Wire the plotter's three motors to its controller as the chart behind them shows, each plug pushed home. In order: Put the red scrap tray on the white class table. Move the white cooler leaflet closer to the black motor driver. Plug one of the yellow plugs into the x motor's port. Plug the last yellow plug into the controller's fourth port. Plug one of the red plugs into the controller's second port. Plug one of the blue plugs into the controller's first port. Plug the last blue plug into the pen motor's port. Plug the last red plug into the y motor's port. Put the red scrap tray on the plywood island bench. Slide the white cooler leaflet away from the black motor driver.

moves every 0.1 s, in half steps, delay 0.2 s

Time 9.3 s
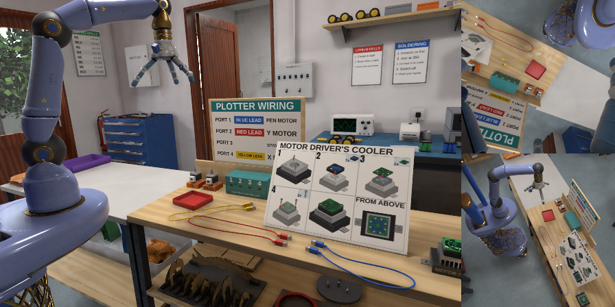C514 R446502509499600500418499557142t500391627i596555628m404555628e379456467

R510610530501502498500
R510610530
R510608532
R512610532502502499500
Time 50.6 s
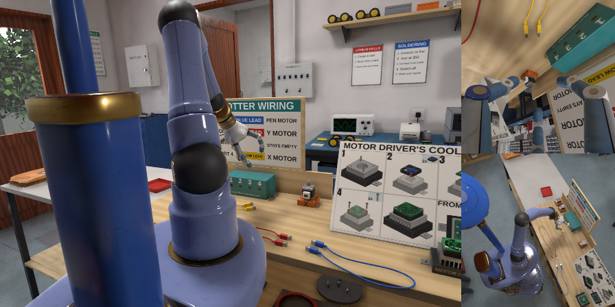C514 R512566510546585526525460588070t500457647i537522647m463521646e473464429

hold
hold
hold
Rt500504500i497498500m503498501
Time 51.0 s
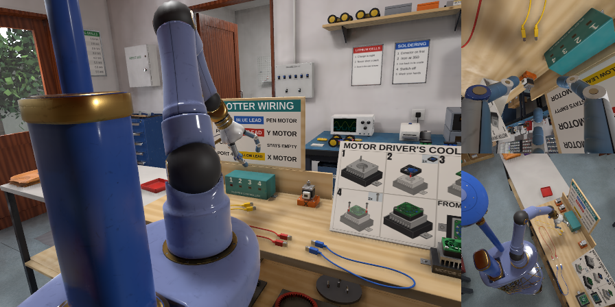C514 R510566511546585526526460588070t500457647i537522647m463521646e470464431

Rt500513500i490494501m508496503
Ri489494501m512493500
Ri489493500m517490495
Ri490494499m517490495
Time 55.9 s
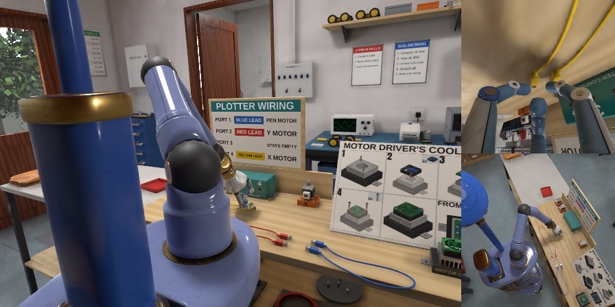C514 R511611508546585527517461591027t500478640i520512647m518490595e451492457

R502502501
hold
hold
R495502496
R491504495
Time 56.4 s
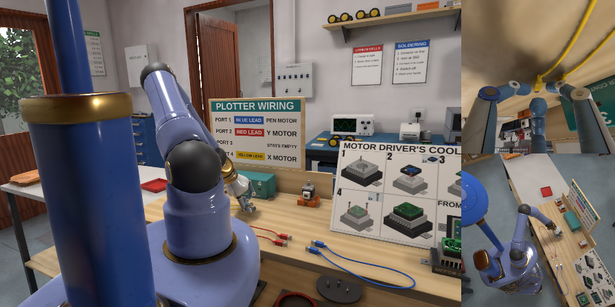C514 R512613508546584528517461591027t500478640i520512647m518490595e450494458

R491508495
R492508498
hold
R498502499
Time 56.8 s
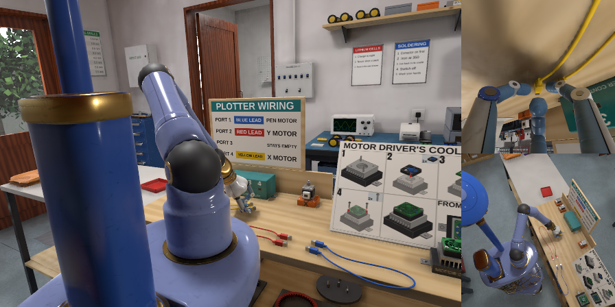C514 R511614507546584528517461591027t500478640i520512647m518490595e449494458

hold
hold
R500502500i501499500
R500506500i502498500
hold
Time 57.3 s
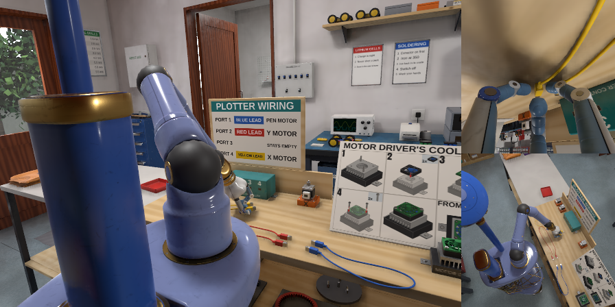C514 R510615507546584528517461591027t500478640i519512646m518490595e448495458

R502504499t500500499i504497501
Rt500501497i506496502
Rt500500497i507496503
Rt500501499i508495503
R502498501t500500501i509495503
R504494501t500500502i510494503
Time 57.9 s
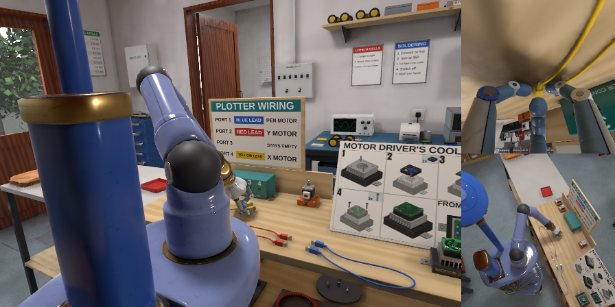C514 R510615507546584528517461590026t500479637i519512646m518490595e447496458

R505494505i510495502
R504496507i508497500
R504502507t500499501i504502499
R503506505i500507498
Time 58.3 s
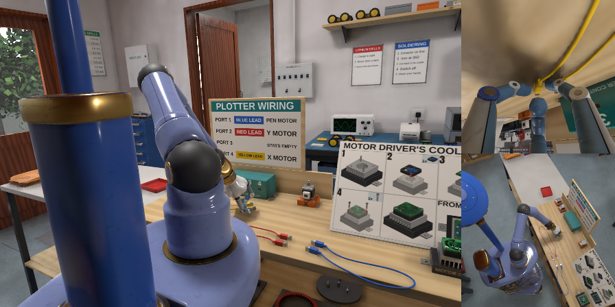C514 R511614508546584528517461590028t500479639i523507648m518490595e449494458

R501506502i496512497
Ri493512497
Ri495504500
Ri499496502
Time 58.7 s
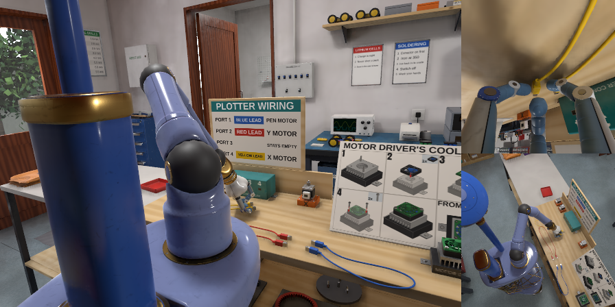C514 R511615509546585527517461591029t500478639i523513646m518490595e450495458

Ri501493502
hold
hold
hold
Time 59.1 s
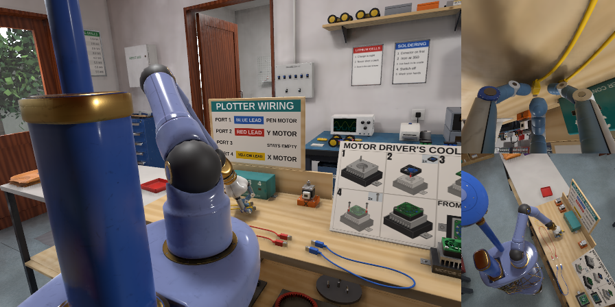C514 R511615509546584528517461591028t500478639i519513646m518490595e450495458

hold
hold
hold
hold
hold
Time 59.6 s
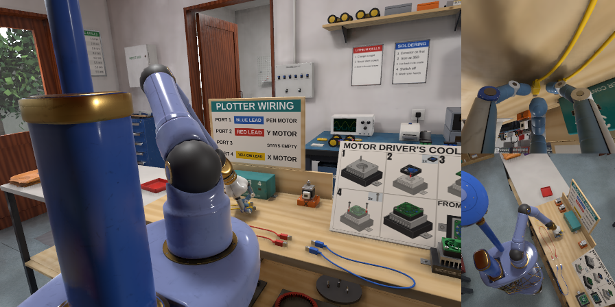C514 R511615509546584528517461591027t500478639i519512646m518490595e450495458

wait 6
Rt500513501i490494499
Ri485490492
Rt500514499i485490491
Rt500512497i485490490
Rt500519491i487488490
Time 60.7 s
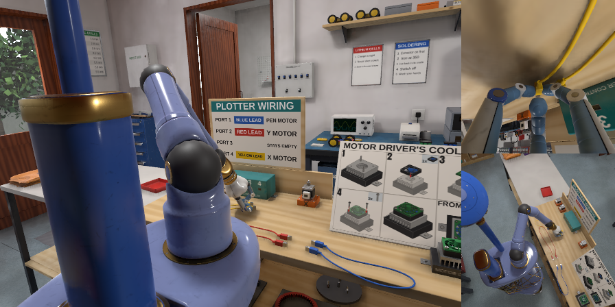C514 R511615509546584528517461591015t500487641i511508644m518490595e450495458

Rt500522487i489486490
Rt500522487
Rt500520487
Rt500518488
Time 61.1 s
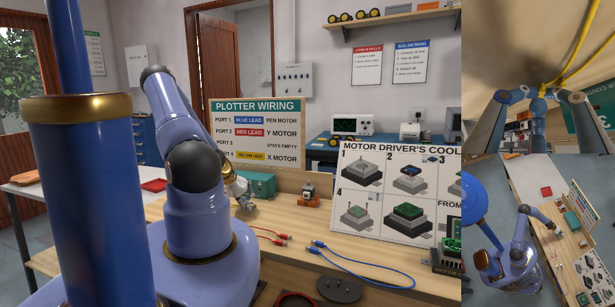C514 R511615509546584528517461591012t500495641i509515643m518490595e450495458

hold
hold
hold
hold
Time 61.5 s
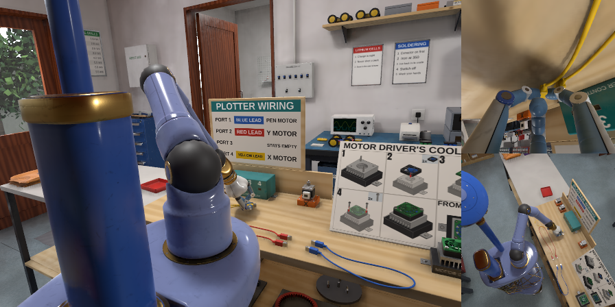C514 R511615509546584528517461591012t500496641i509516644m518490595e450495458

hold
hold
hold
hold
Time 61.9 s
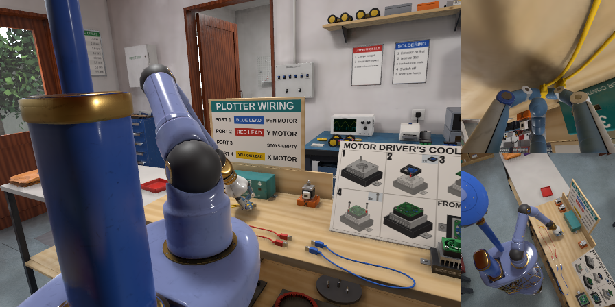C514 R511615509546584528517461591012t500497641i510516644m518490595e450495458

hold
R500490500
R502480499498498499500
R514468496492494498500
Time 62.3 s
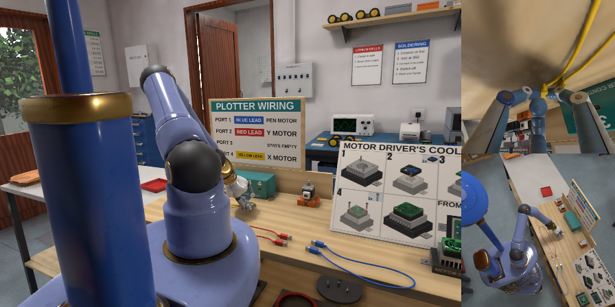C514 R511614509546584528517461591012t500497640i510516644m518490595e450495458

R527458493485488494500
R544458490472480490500
R558464485462474487500
R566468486457472484500
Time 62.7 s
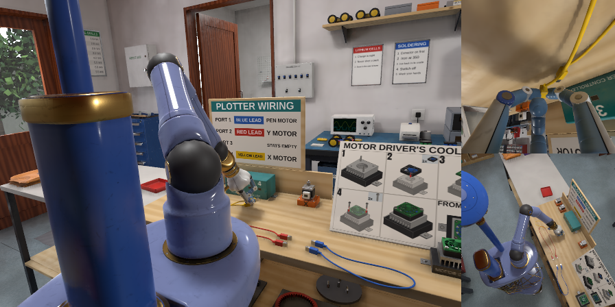C514 R515607508547585524509468594012t500497640i510516644m518490595e456488456

R565474485454470481500
R558482485453472476500
R554488486454474472500
R551492488454474470500
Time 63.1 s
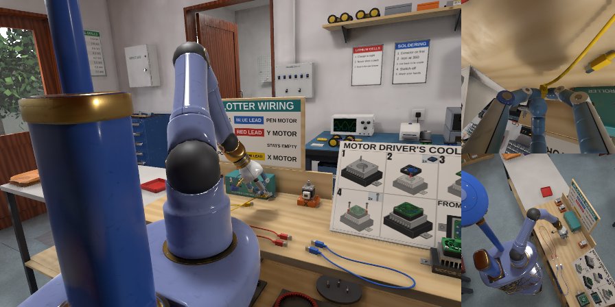C514 R528601504554584508486500599012t500497640i510516644m518490595e474482455

R549494487455476468500
R549496487458476465500
R548496486460476464500
R546496486463474461500
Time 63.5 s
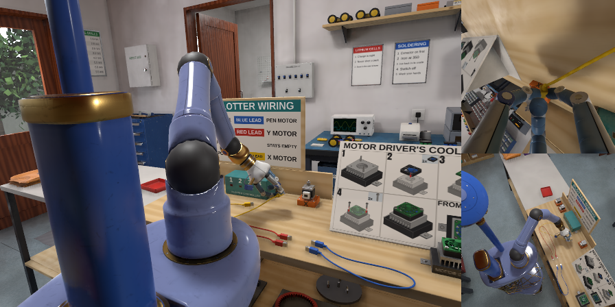C514 R541599501573568493471540587012t500497640i510517644m518490595e475491462

R548496486464474459500
R546498486464474457500e465566529
R546500486466474457500
R541506489473478463500
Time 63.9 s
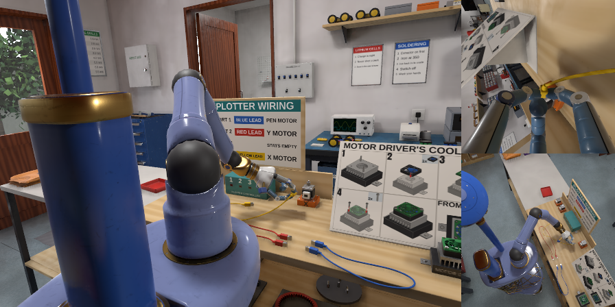C514 R551598498588546492471566569012t500497640i510517644m518490595e470499466

R533512495479482471500
R523516500488488482500
R513516504494494490500
R505510504
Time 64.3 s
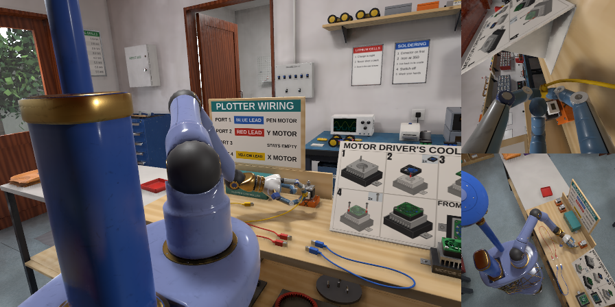C514 R559599496597523500480584551012t500497640i510517644m518490595e465513471

R502504501
hold
hold
hold
R493510509498502493500
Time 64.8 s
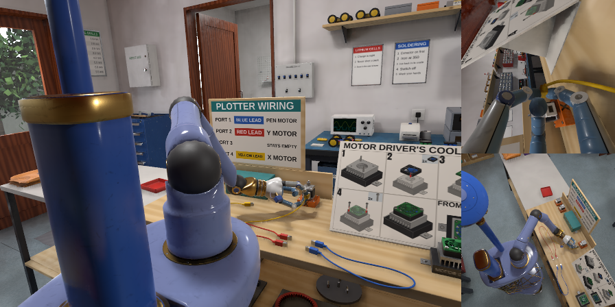C514 R561600497598521501482585550012t500497640i510517644m518490595e464518473

R487520515492504483500
R485528523490504478500
R487530525490504478500
R494520521492502485500
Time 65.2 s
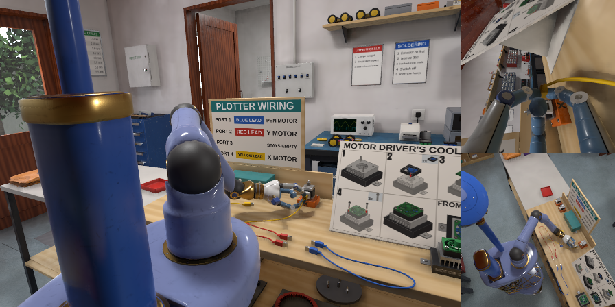C514 R559603499599513498489588547012t500497640i510517644m518490595e464523474

R502508515
R504500507501500498500
hold
hold
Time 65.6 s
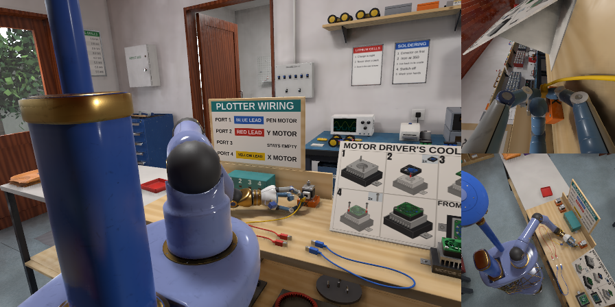C514 R558606503600504496498590543012t500497640i510517644m518490595e464534475

R500500500
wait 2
R503498503501498502500
R506498508501498504500
R507498510501498504500
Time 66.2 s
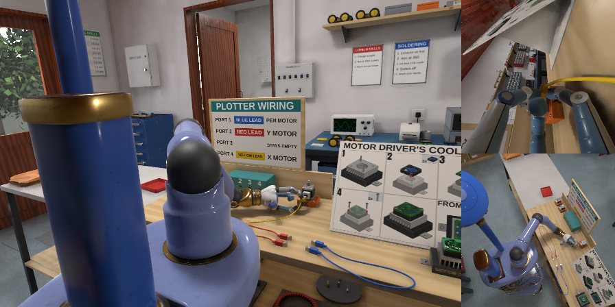C514 R558606503600504496498590543012t500497640i510517644m518490595e465535475

R509500513
R507500510
R506500508
hold
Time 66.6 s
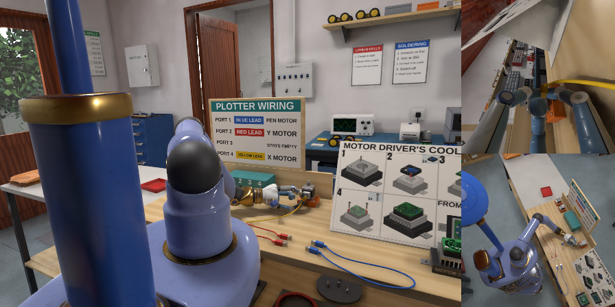C514 R560606505600507498495590544012t500497640i510517644m518490595e466534476

hold
R501500502
hold
hold
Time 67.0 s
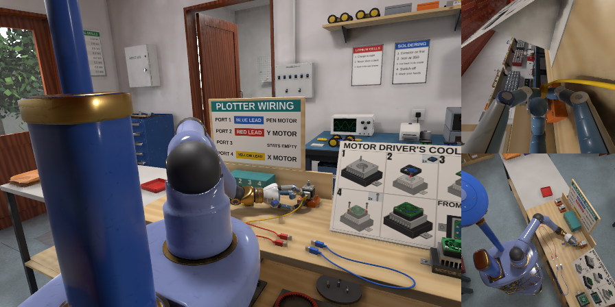C514 R560606506600507497495590544012t500497640i510517644m518490595e467534476

R503500503500498500500
R505500505499494502500
R505498505499480502500
R503498503499466502500
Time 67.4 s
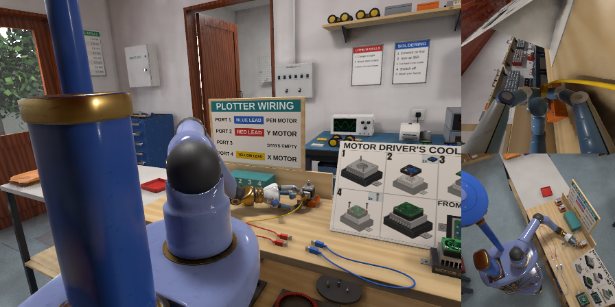C514 R561606507600507499494590544012t500497640i510517644m518490595e466534476

R501500502499458504500
R502500501499454504500
R502500501499452504500
R502500499497452503500
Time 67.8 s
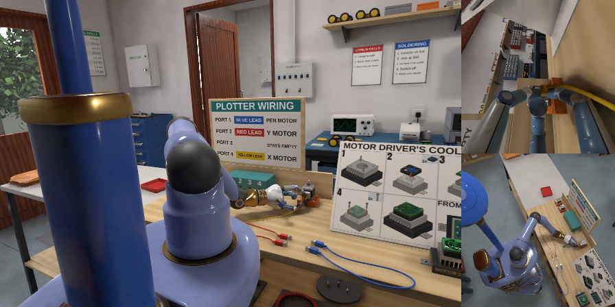C514 R561606507597509522483590540012t500497641i511516644m518490595e460533474

R502500499496450505500
R502502499498452506500
R502502499499460504500
R502504501499470504500
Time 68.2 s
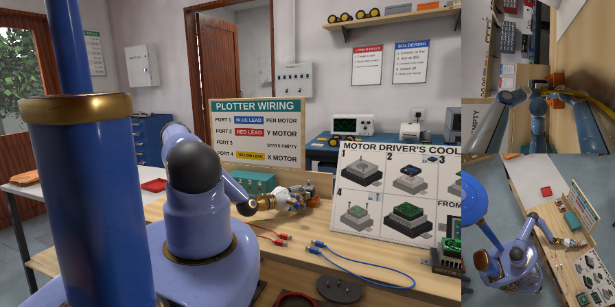C514 R561606507584512553468590531013t500497641i512516644m518490595e455536473

R501504502499484502500
hold
hold
R499502504499498502500t500498500
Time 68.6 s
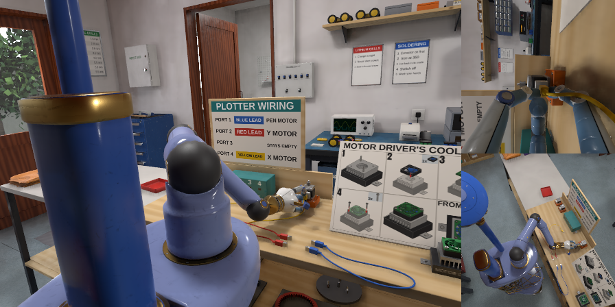C514 R561606507573513567462589525013t500497641i512516644m518490595e460539475

Ri492487494
R501502504t500498500
Rt500498500
R501498496
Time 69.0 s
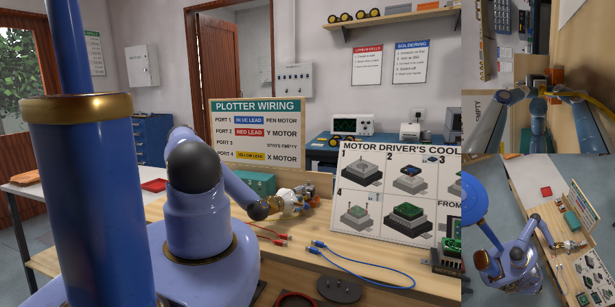C514 R561606507573514567461589524014t500493642i512513644m518490595e460539475

R499498487
R495498480
R494500476
R494500476
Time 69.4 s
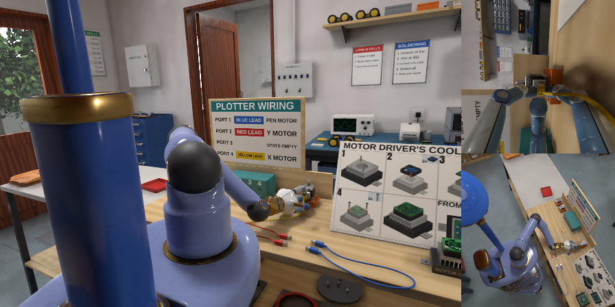C514 R561607506573514567461589524015t500490642i511512644m518490595e460539475

R494500476
hold
Ri498496498
hold
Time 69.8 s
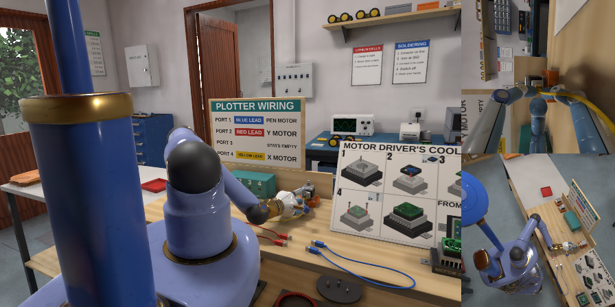C514 R560607502573514567461589524012t500490642i507509642m518490595e459540475

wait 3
Ri498496498
hold
hold
Rt500509494i488488489
Rt500511493
Rt500512493i489488490
R499498498t500512492
Rt500513492
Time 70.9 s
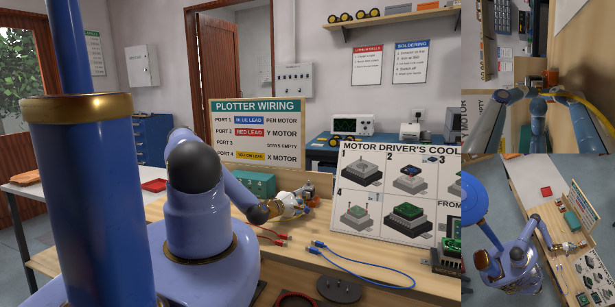C514 R560607502573514567461589524010t500492641i505509641m518490595e460540474

hold
Rt500512492
hold
hold
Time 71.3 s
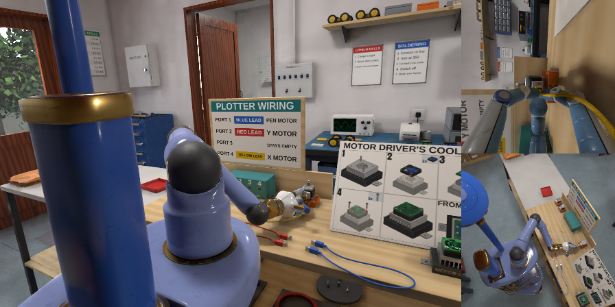C514 R560607502573514567461589524009t500494640i505511641m518490595e459540474

R499500502
R498500506
R501500513
R503500518
R507500521t500501500
